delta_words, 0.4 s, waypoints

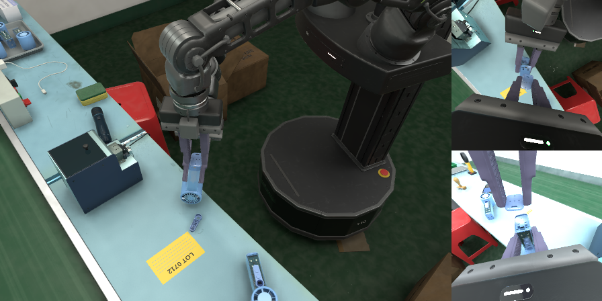R -75 649 501, -11 58 -81, -99 -14 3, 26. L -62 558 487, 0 100 1, 100 0 -9, 25. Camera 746, 0 74 67, 100 0 0

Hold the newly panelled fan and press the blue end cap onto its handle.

R up 1 tipnear 1 cw 6 tipright 8 close 26 L left 12 down 2 away 15 cw 2 close 25
